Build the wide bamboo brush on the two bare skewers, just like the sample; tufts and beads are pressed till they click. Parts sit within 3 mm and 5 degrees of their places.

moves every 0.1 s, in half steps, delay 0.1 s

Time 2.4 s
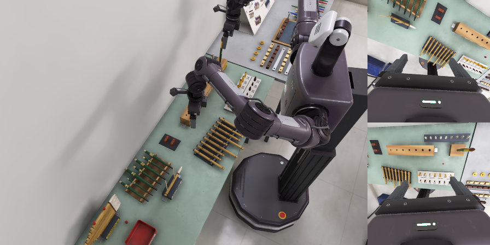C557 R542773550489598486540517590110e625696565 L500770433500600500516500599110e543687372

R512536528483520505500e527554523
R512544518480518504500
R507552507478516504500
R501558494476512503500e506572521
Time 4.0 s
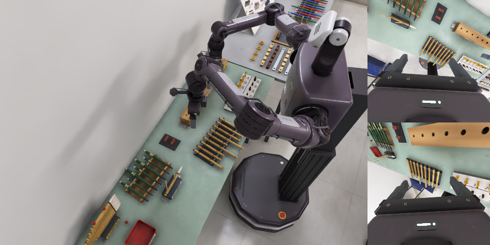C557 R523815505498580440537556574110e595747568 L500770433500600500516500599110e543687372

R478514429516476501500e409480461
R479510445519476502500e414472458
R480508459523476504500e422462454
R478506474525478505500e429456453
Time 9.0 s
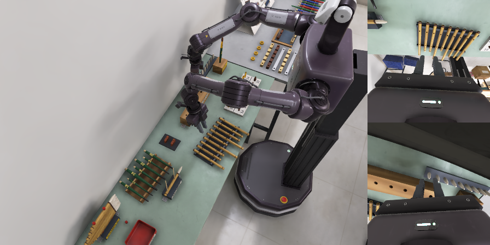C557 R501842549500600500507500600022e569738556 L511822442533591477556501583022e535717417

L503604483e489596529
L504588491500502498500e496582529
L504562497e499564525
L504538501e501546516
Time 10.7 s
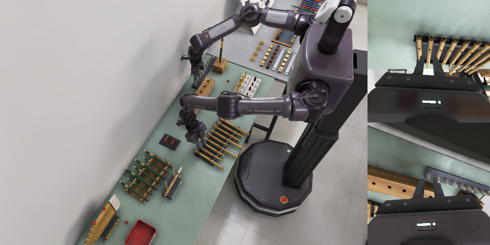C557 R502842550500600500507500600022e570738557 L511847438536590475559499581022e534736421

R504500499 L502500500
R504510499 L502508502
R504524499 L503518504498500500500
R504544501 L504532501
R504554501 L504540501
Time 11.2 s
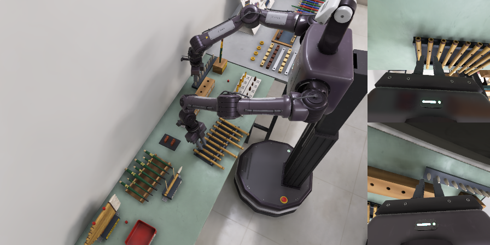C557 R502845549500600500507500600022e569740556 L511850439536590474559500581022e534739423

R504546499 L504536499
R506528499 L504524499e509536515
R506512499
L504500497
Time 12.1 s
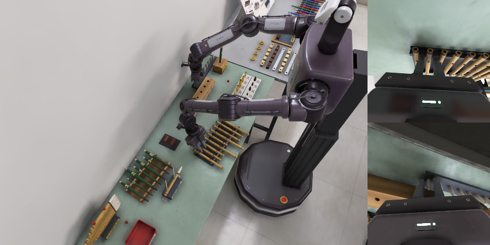C557 R502855550500600500507500600022e569748551 L511858439536590474559500581022e536746426

hold
hold
hold
hold
R506482499 L504484497
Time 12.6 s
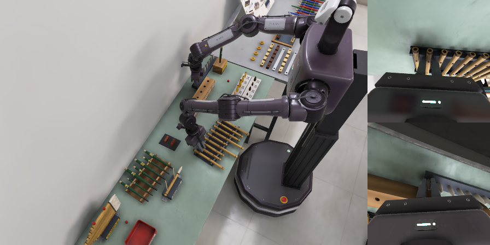C557 R502855550500600500507500600010e569748551 L511858439536590474559500581013e536746426

R506460499 L504466499
R507432493496498501500 L507444503500502502500
R513414483491498498500 L510426508503506504500
R521406461479494496500 L515422522508516509500
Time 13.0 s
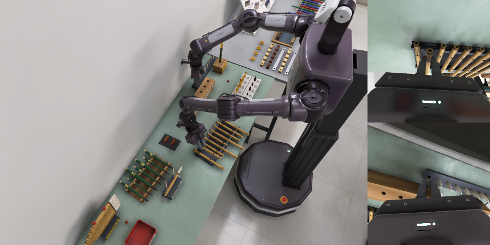C557 R502847549500600499507501600010e570742556 L511851439535590474559500581013e534741422

R530410435464490495500 L517428535513524514500
R536418415454488493500 L522436547515532515500
R542422402447486492500 L524442556518538517500e506444476
R543424398444486495500 L527446562522540518500e508448478
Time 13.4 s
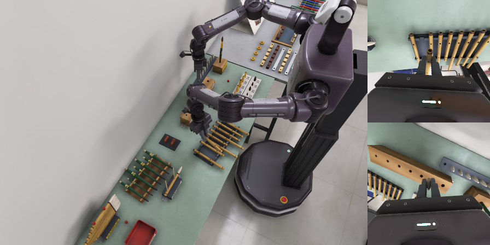C557 R508826533504596471499529596010e576732569 L515834448519596478575500566013e534723411

R541422398442488495500 L527444564524540516500
R541422398442488497500 L527444562525538513500
R541422398443488499500 L527444562527538511500
R540430402447490500500 L528446560526538509500
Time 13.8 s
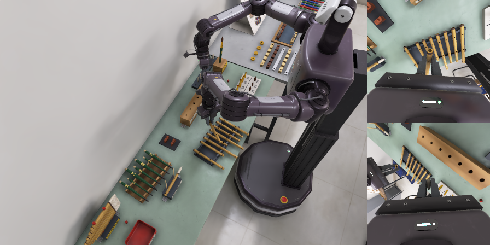C557 R516808511510575435491566575010e582736576 L520822462503600493591500541013e537715404

R535444409455492501500 L527450554524534507500
R527472421469494500500 L520462541517524505500
R518498437482498500500 L513476524511516504500e504490499
R512510457 L506490511e502492500
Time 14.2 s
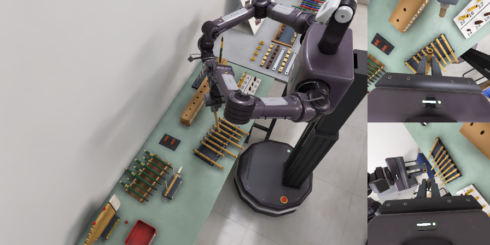C557 R522799495514556418487583554010e584742578 L525813472499600507598500520013e538712401

R507510474 L502498502502502500500
R505506487
R503502495
R502500500
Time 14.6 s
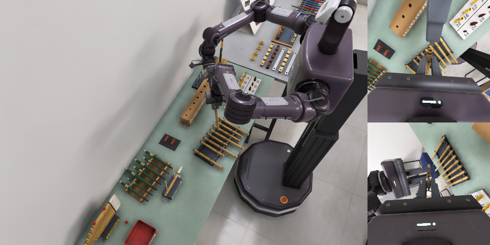C557 R523801488514552416488585551010e584746576 L526812474498599510599500517013e538711400

hold
L502498500
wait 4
L502500500
hold
hold
R502500498
L502498500
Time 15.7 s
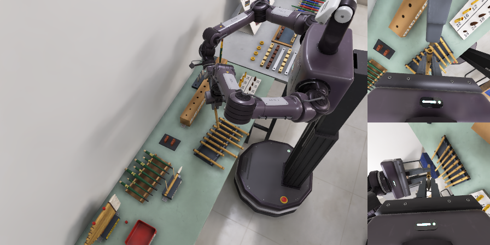C557 R523801488514552416488585551010e584746576 L526812474498599510599500517013e538711400

R502500498
R503502493
R505506487498498500500
R507508482
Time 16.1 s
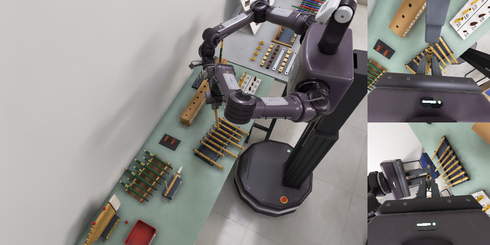C557 R523802487514552416488585551010e583747575 L526812474498599510599500517013e538711400

R507510482
R505508485
R504504491
R503500495
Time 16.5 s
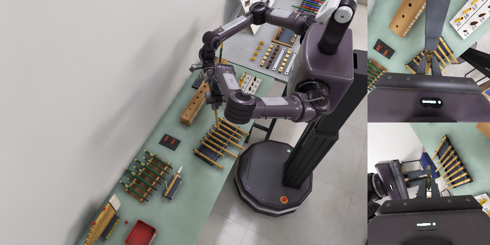C557 R524804483515552416487586550010e583748574 L526812474498600510599500517013e538711400

hold
hold
hold
R507504493 L501494506502500502500
R509508486 L498490511504500501500
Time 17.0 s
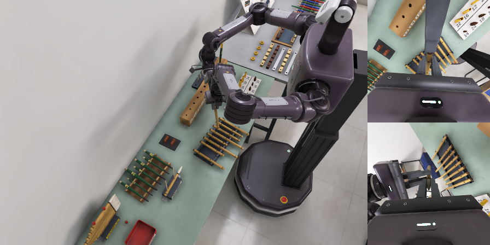C557 R524804483514552416487586550010e583749574 L526811474498599510599500517013e538711400

R511510484502498500500e492498489 L497486517507502503500
R514510479 L496480523509502502500
R514512479
L495480525
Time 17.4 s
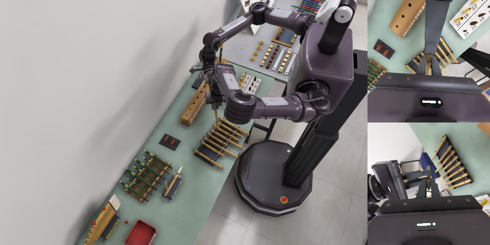C557 R524804482514553416487585551010e582748574 L526811474499600510599500516013e538711400

hold
hold
R508506488 L498490511507500503500
R505502495500500500512 L502498500502500502500
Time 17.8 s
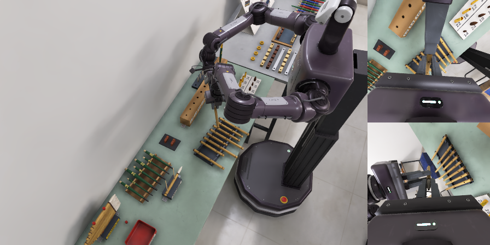C557 R524804483514552416487585551010e582748574 L525811474498599510599500516013e538711400

R503502495 L503500495
R504500497
hold
hold
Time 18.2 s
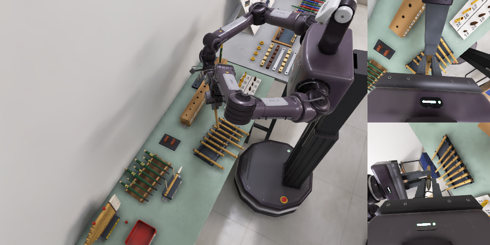C557 R524805482514553416487585551021e582748574 L526812474498599510599500516013e538711400

hold
R501496504
R499490515 L503500495
R496482531 L500504488498500498500
R491474557504500499500 L489504465491504498500
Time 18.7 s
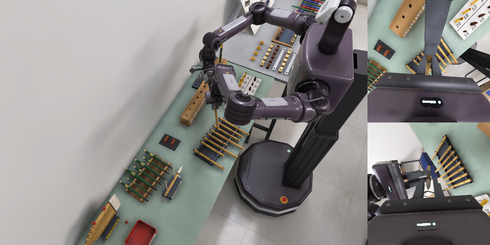C557 R523803484514552416487585551022e583747575 L525812473498599510599500516013e539711399

R485476578510502500500 L474502442485510499500e504488499
R482500591522504500500 L453498418477518498500e505480505
R480526596535506499500 L437494398469524498500e503480514
R476546596545506499500 L429492388465526499500e501480524
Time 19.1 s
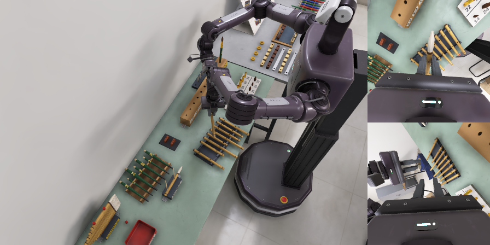C557 R520802502513562423489578561022e584738578 L517812459500600497600500506013e540708399

R474558597549508500500 L424490385464526501500e500482529
R475562599551510500500 L422490383466526503500e499486525
R475560601551512502500 L422490385470528504500e498492519
R473558601552512504500 L420492387475528505500e498508498
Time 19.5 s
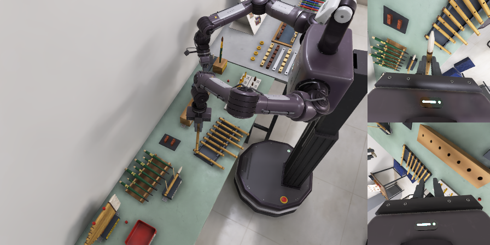C557 R514815525509586449495551586022e580732573 L499811434497596472599499486013e540704402

R475560601550512504500 L421494389479528506500e496522482
R475560599550512506500 L421500389485528507500e498530468
R478560592546512507500 L424506393489526506500e498544458
R484564573536510505500 L433516407493524504500e498556458
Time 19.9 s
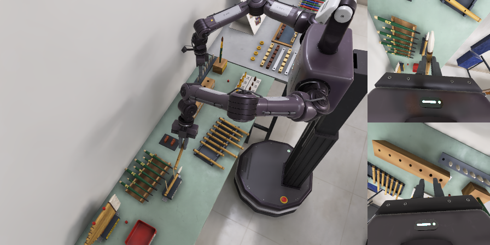C557 R508828547503599484503516599022e575732568 L481810410486591461594500465013e540710395

R489564549525506505500 L449524427495520503500e497558466
R495554525515502503500 L469522455496512503500e496544482
R500536508 L488516482e497530495
R504518501 L497508496500502502500e496520501
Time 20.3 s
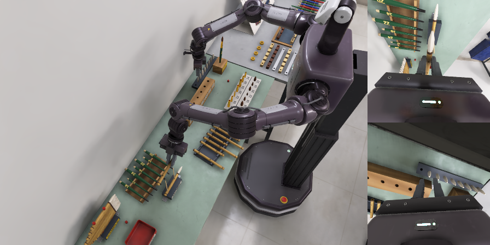C557 R505839556500600499506501600022e573737564 L471815396480589460589499455013e540718389

R506508501 Le496514503
L502498502
hold
hold
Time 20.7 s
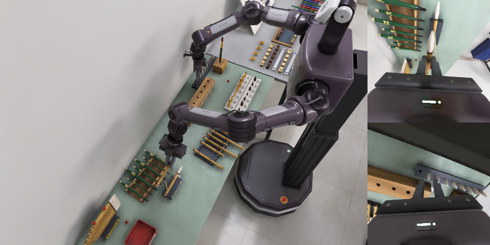C557 R505842557500600500506500600022e573739563 L470816396479589460589500454013e540720388

hold
L504498501
R506498501
hold
hold
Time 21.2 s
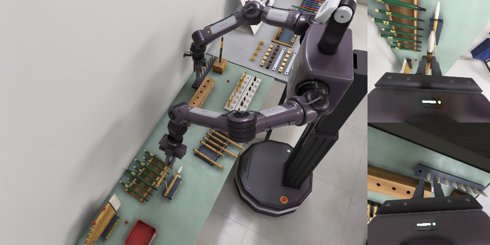C557 R505842556500600500506500600022e573739563 L470816396479589460589500454013e540720388

hold
R504498501 L510498500
L518498498
L522502496
L519504494
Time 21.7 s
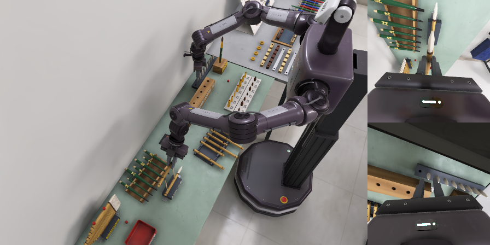C557 R505842557500600500506500600022e573739563 L473816395479589460589500454013e542720385

L514508497
L508510498
L504512501
L502510502
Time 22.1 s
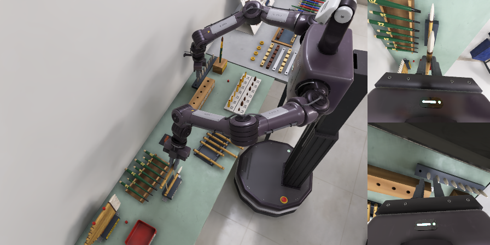C557 R505842557500600500506500600022e573739563 L474819395480589460589500454013e542721385

L502506502
L504504499
hold
hold
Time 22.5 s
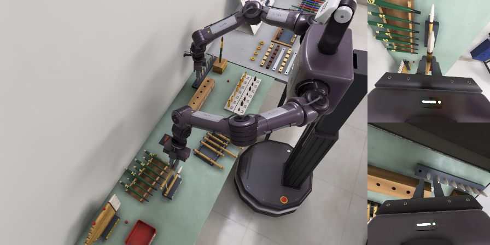C557 R506842557500600500506500600022e573739563 L474821394479589460589500454013e542721385

hold
hold
L502496502
L503496504
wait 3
R504498501500502500500 L504512501
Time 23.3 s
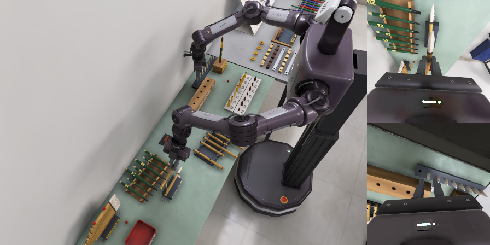C557 R505842557500600500506500600022e573739563 L474820395479589460589500454013e541721385

R506498501 L504528501e495530505
R506498501 L502552500
R504500501 L502570500e487552519
R502510502 L502578502498502502500e490558522
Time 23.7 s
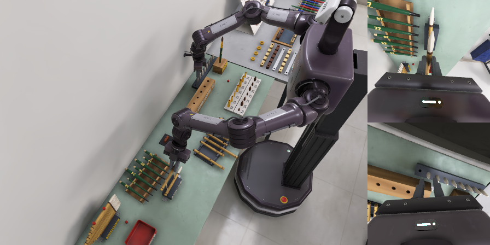C557 R506842557500600500507500600022e573739563 L474829395480589460589500454013e540729386

R504524501 L504578501e491556524
R506540501 L504568501
R504550499 L502554502
R504546499 L502536502498500500500
